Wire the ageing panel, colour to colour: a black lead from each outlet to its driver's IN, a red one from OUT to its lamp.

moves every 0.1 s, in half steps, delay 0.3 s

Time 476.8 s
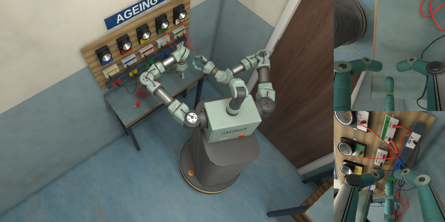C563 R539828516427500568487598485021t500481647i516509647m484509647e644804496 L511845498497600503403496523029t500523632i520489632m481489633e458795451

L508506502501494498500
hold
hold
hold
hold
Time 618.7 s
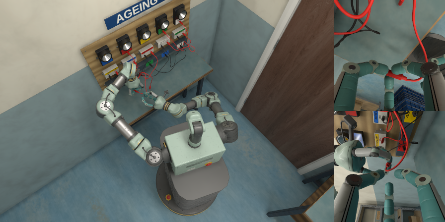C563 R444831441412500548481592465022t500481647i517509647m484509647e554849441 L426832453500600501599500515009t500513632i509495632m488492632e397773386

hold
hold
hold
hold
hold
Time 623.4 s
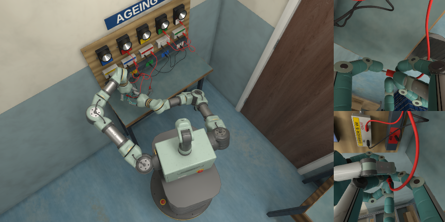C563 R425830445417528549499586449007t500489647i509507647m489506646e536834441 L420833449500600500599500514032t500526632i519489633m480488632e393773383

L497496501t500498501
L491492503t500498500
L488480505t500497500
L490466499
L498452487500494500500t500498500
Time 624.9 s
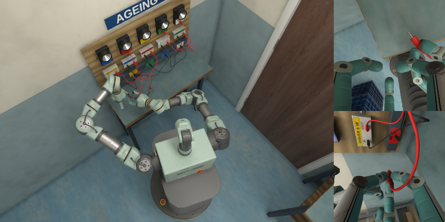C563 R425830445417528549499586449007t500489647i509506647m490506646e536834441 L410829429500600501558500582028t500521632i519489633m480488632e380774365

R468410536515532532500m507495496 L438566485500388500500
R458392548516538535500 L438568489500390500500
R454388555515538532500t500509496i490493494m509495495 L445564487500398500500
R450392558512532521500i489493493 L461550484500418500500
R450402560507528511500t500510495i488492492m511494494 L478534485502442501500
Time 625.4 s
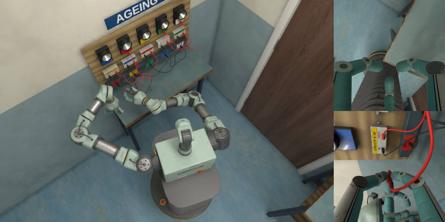C563 R420816452423510563477588457007t500489647i509506647m489506646e526835438 L397843423500600500478500598029t500522632i519489633m480488632e373785357

R449410562503524505500 L491516489502468501500
R449424562501520503500
R452442560502516501500
R457460556500510500500
R470478543
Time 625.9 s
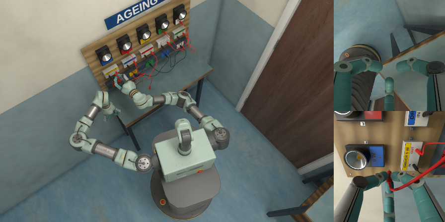C563 R408796465437500578461587469007t500489647i509506647m489506646e509822432 L391851421500600501441499580029t500522632i519489633m480488632e371791353

R481488528
R491494514
R499496504
hold
hold
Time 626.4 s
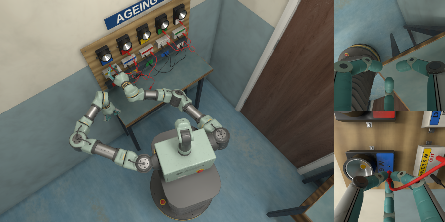C563 R401791475441500581460587470007t500489647i509506647m489506646e503813430 L391851421500600501441499581029t500522632i519489633m480488632e371791353

hold
Rt500512494i485490491m513492492
Rt500519489i478486483m521488485
Rt500522486i474484479m525486481
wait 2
R501498504500502500500t500515492i481487487m518490489
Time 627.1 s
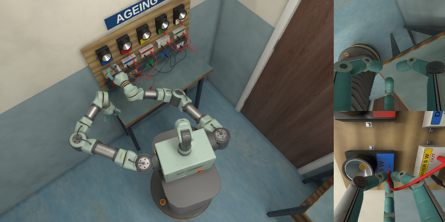C563 R401791475441500581460587470006t500490647i509506647m490506646e503813430 L391851421500600501441499581029t500522632i519489633m480488632e371791353

R499498510
R495498515
R493496515
R491496514
R491498514
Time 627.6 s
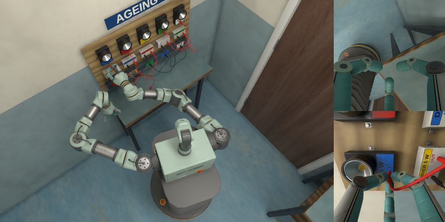C563 R401791476442500581460587471006t500490647i509506647m490506646e502812429 L391851421500600501441499581029t500522632i519489633m480488632e371791353

R490500518
R489500522
R486500525t500517490i479487485m519489487
R485500527t500519489i477485483m521487485
R488500524t500520488i475484481m524486483
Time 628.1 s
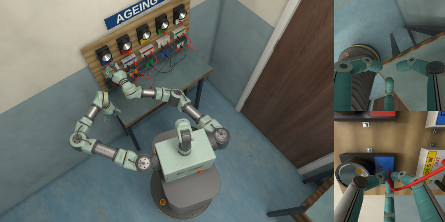C563 R399791479442500581459587471006t500490647i509506647m490506646e501810428 L391851421500600501441499581029t500522632i519489633m480488632e371791353

R495502517t500521487i474483479m524486482
R500500506
R508498496
R508498494
hold
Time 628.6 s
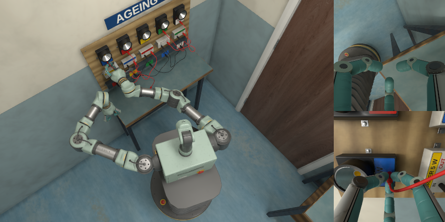C563 R397791481441500581459587471005t500490646i508506646m490506645e499808426 L392850420500600501441499581029t500522632i519489633m480488632e371791353

hold
hold
Rt500519489i477485483m522487485
Rt500516492i480487487m518490489
Rt500511494i486491491m513493492
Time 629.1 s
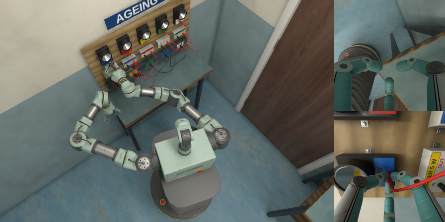C563 R397791481442500581460587471005t500490646i508506646m490506645e500809427 L391851421500600500441500581029t500522632i519489633m480488632e371791353

Rt500501498i498497497m503498498
Rt500494500i506502500m496502501
Rt500493500i507503500m495503501
Rt500494500i507503500m495503501
Rt500497500i503502500m498502500
Rt500499500i501500500
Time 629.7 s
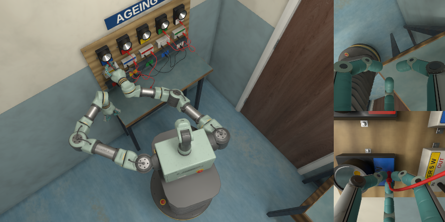C563 R397791481442500581460587471014t500484646i513507646m487507646e500809427 L391851421500600501441499581029t500522632i519489633m480488632e371791353

Rt500501500
hold
R504496495
R507496492
R513496485t500498500i501501500m499500500
R524498472
R535498454t500499500
R550498434
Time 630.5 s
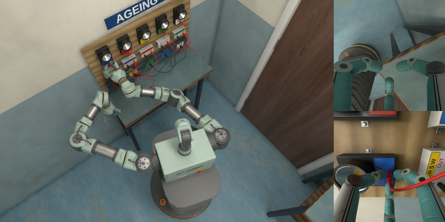C563 R398791480442500581460587471020t500482646i516509646m485509646e500810428 L391851421500600501441499581029t500522632i519489633m480488632e371791353

R563496419e527546515
R574498412500500500500
R580502412501498498500
R593514424500492494500
R606524443501488490500
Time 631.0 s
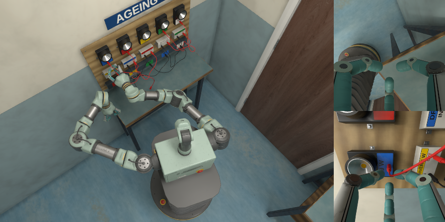C563 R406791469441500581460587470022t500481646i517510647m484509646e506819431 L391851421500600501441500581029t500522632i519489633m480488632e371791353

R620538464500480485500
R632548481501476484500
R639556491500472481500
R641560498500470479500
R638560508500470479500
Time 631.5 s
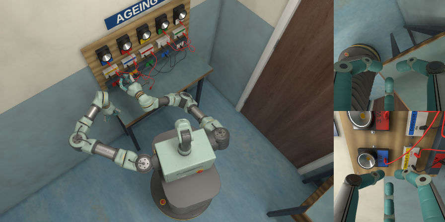C563 R424795456436503577466588468022t500481646i517510647m484509646e516830435 L391851421500600501441499581029t500522632i519489633m480488632e371791353

R634562519500470479500
R630564534500470481500
R626566546500470481500
R623566555500472481500
R620568559500472481500
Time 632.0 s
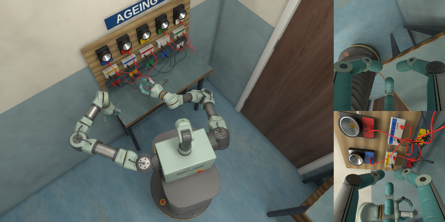C563 R455810456421514560489592463022t500481646i517510647m484509646e563835445 L391851421500600501441499581029t500522632i519489633m480488632e371791353

R619568561500472481500
R617566560499472483500
R610558556501474484500
R596550549500478487500
R572536537501484490500e554446475
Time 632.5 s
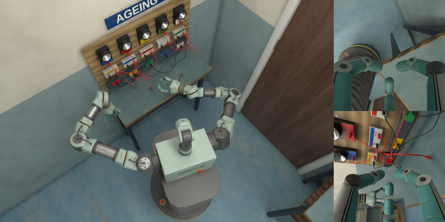C563 R481826468414527543510592463022t500481646i517510647m484509646e603826437 L391851421500600501441499581029t500522632i519489633m480488632e371791353

R549524526500490494500
R526512512501494496500
hold
L501498498
hold
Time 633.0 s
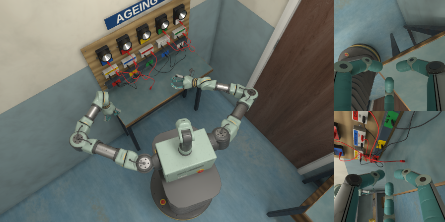C563 R498836477411534531522591464022t500481646i517510647m484509646e615815431 L391851421500600501441499581029t500522632i519489633m480488632e371791353

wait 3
R497496495
R495496494
hold
R499498497
hold
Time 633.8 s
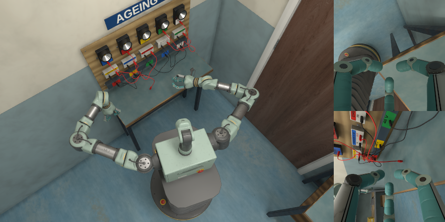C563 R499836477411534531523591465022t500481646i517510647m484509646e615815431 L391851421500600501441499581029t500522632i519489633m480488632e371791353

hold
R492502498492502498500t500496500i503502500m496502500
R481510500483506493500
R461522504465512485500m497502500
R445532510451518476500
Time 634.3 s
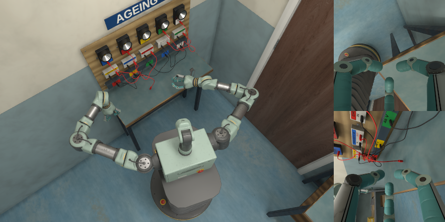C563 R498836477411534531523591465022t500481646i517510647m484509646e615815431 L391851421500600501441499581029t500522632i519489633m480488632e371791353

R427540513439522473500
R416548515436522469500
R412550519440522471500
R414548521445520474500
R423542520455516477500
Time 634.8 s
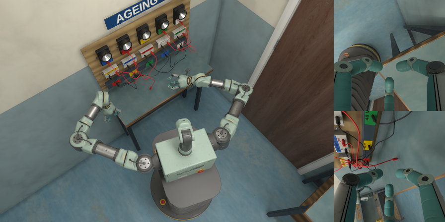C563 R488843479420554526529572437029t500477646i520512647m480511646e599811441 L391851421500600501441499581029t500522632i519489633m480488632e371791353

R432536516462514482500
R450526514473510487500
R466518508482506492500
hold
hold
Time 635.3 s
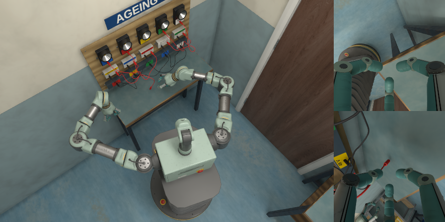C563 R471854483434574511529538412030t500477646i520512647m480511647e573808449 L391851421500600501441499581029t500522632i519489633m480488632e371791353

hold
R503498499
hold
hold
hold
R504498499
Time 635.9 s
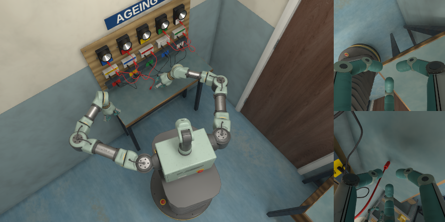C563 R468856484436577507528532410030t500477646i520512647m480511647e570808450 L391851421500600501441499581029t500522632i519489633m480488632e371791353

R506498502500502500500
hold
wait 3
R494502498
R488510498
R475520499501500498500
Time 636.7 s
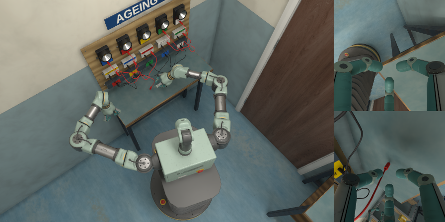C563 R468856485436577508527532409030t500477646i520512647m480511647e570808450 L391851421500600501441499581029t500522632i519489633m480488632e371791353

R468528501e455514503
R464532501e449514503
R463532503501500498500
R465528504
R468522502
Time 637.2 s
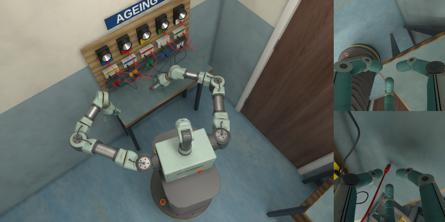C563 R463861485437577508528532409030t500477646i520512647m480511647e564810450 L391851421500600501441499581029t500522632i519489633m480488632e371791353

R475514500500500500500
R484508499
R492502500
hold
R501498498
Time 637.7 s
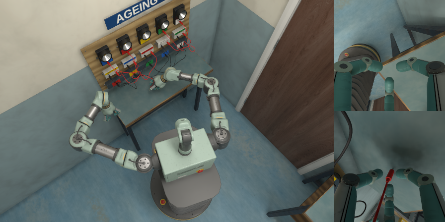C563 R456866486438578508528532409030t500477646i520512647m480511647e556813450 L391851421500600501441499581029t500522632i519489633m480488632e371791353

Rt500504500i497498500m503498500
Rt500505500i496497500m504498500
Ri496497500m504498500
Rt500505500i496497500m504498500
Rt500502499i497499499m502499499
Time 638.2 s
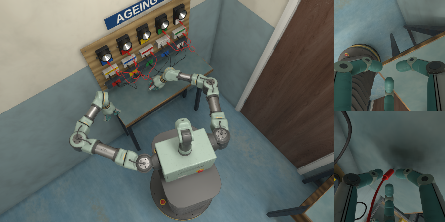C563 R456866486438578508528532409026t500479646i518511647m481511647e555813450 L391851421500600501441499581029t500522632i519489633m480488632e371791353

Rt500505498i493496497m507496497
Rt500501500i498499500m501499500
Rt500503499i496498498m504497498
Rt500505498i493496497m507496497
Rt500507497i491495495m509495495
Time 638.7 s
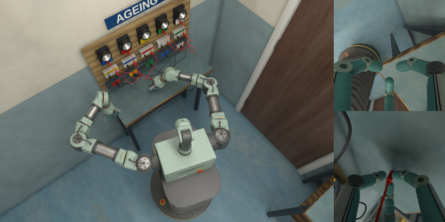C563 R456866486438578508528532409012t500486645i511507645m488507645e555813450 L391851421500600501441499581029t500522632i519489633m480488632e371791353

hold
R505496497499500491500i493496496
R507496498498500480500
R507496498498500474500
R507498498498500472500
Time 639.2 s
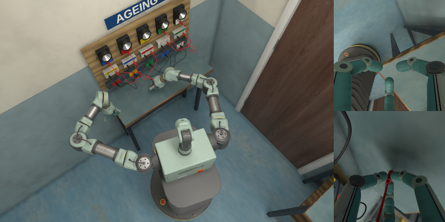C563 R456866486438578508528531409008t500487645i510505645m489506644e555813450 L391851421500600501441499581029t500522632i519489633m480488632e371791353

R505498497498500480500
hold
hold
hold
hold
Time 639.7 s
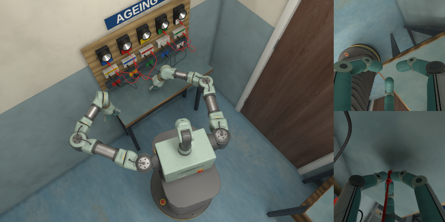C563 R457866486451587506533525409008t500487645i510505645m490506644e548808449 L391851421500600501441499581029t500522632i519489633m480488632e371791353

hold
hold
hold
hold
Rm506495497
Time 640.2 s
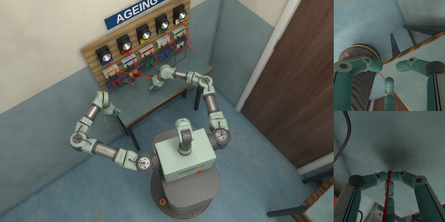C563 R457866486452587506533525409008t500487645i510505645m490506644e548808449 L391851421500600501441499581029t500522632i519489633m480488632e371791353

hold
hold
hold
R507494498t500511494i487493492m513492492
R512490495t500517490i480489485m521488485
R523482493501498503500t500518490i480489485
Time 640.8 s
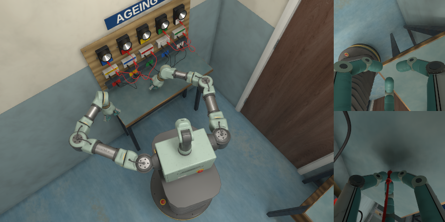C563 R457866486452587506533525409008t500487645i509505645m489506645e548808449 L391851421500600501441499581029t500522632i519489633m480488632e371791353

R535472488506498508500t500517490m521487485
R552462481511494518500
R567454473519490527500
R578444464532486537500e657510488
R583432461547482544500
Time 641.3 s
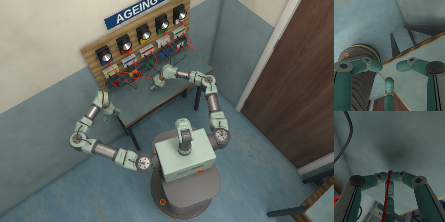C563 R462863485448585508533528410006t500489644i508505644m490506644e556806450 L391851421500600501441500581029t500522632i519489633m480488632e371791353

R579418462563480545500
R569408467575482542500
R553400477586488533500
R542392488592494527500
R526388504592502521500
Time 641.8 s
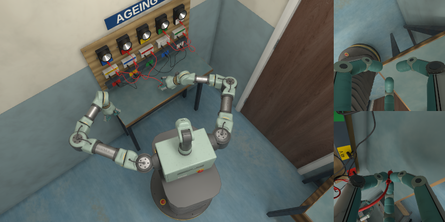C563 R477848478425560527529567432006t500489644i508505644m490506644e590810445 L391851421500600501441499581029t500522632i519489633m480488632e371791353

R513388519586506512500
R496390539576510505500e480530504
R482392551564514497500e456504520
R470396562555518492500
R464398566550518488500
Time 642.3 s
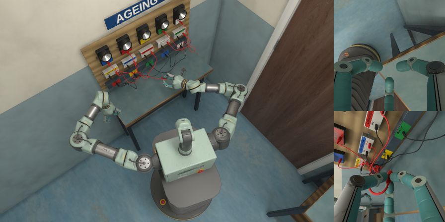C563 R482824480419523553519597487006t500489644i508505644m490506644e599819440 L391851421500600501441499581029t500522632i519489633m480488632e371791353

R462406568545518489500
R459416569541516490500
R457428570534514492500
R454438574527512494500
R452450573521508494500
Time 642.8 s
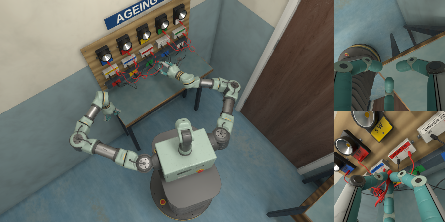C563 R475803495427506568526594520006t500489644i508505644m490506644e586814446 L391851421500600501441499581029t500522632i519489633m480488632e371791353

R453458571516506497500
R455468563513504498500
R461478557509504499500
R470488543
R483494528
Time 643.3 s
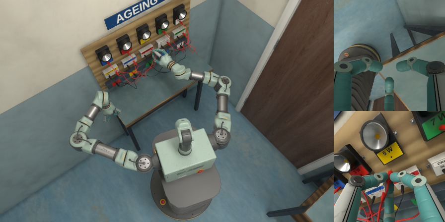C563 R466793510431498573532589532006t500489644i508505644m490506644e574809449 L391851421500600501441499581029t500522632i519489633m480488632e371791353

R492496512i481489487m520486485
R501496504
hold
hold
hold
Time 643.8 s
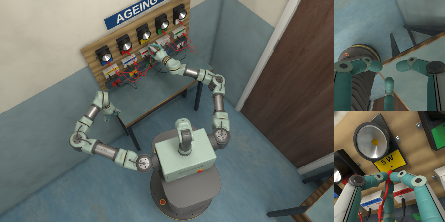C563 R460791518432497574533588534006t500489644i508505644m490505644e565806450 L391851421500600501441499581029t500522632i519489633m480488632e371791353

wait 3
R503496497
hold
hold
R501498503500498500500
R500498508
R496498513498498499500
R491496514
R491498514
R491498514
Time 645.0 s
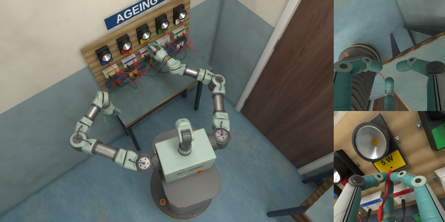C563 R460791519432497573533588534006t500489644i508505644m490505644e565806450 L391851421500600501441499581029t500522632i519489633m480488632e371791353

R491500516
R486500519
R484500524
R481500526
hold
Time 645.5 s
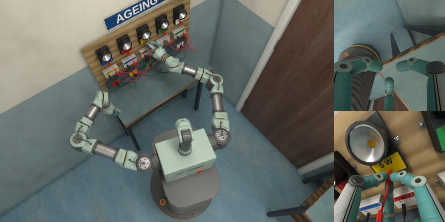C563 R457791523432497573533588534006t500489644i508505644m490505644e560804450 L391851421500600501441499581029t500522632i519489633m480488632e371791353

R492500512500500500500i480489485m521488485
R499500502
R507498492
R509498492
R507496492
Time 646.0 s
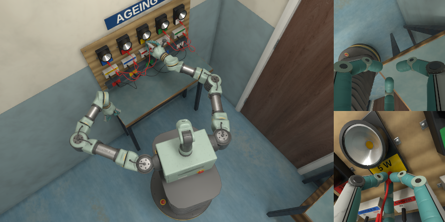C563 R456791524431497573533588534005t500489644i508505643m490505644e558804450 L392851421500600501441499581029t500522632i519489633m480488632e371791353

hold
R504496493
hold
Rt500513493i485491489m516491489 L503494497500498500500
Rt500504498i494497497m506497497 L508484496504494501500
